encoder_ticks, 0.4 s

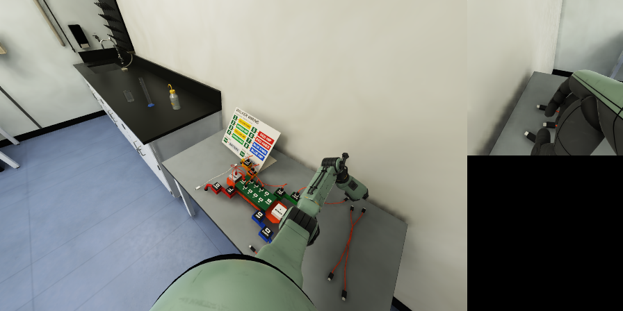R joints 41 46 53 -40 -79 110, 573 -613 105, 34 -36 -87, -76 -65 -3, 12, tips 22 35 129, 23 78 131, 8 52 90, -13 48 79. Torso joints 623. Base. Head 0 44. Camera 112 0 807, 72 0 -69, 0 -100 0
2518,2571,2650,1591,1154,3297,12,22,35,129,23,78,131,8,52,90,-13,48,79,623,0,0,2048,2048,2548

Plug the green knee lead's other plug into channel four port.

2518,2572,2650,1591,1153,3296,12,22,34,129,24,78,131,8,52,90,-13,49,79,596,0,0,2048,2048,2548
